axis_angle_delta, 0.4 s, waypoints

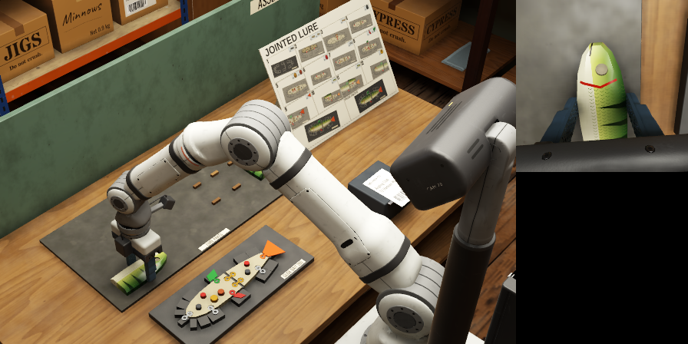R 624 179 28, -1 0 -100, -100 0 1, 56. Base. Camera -351 843 1312, 52 -55 -66, -73 -69 0

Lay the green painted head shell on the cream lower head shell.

position: -1.8 -0.5 4.3; rotation: 0.01 -0.01 1.00 21.7; gripper: 4.7
base: 0.0 0.0 0.0
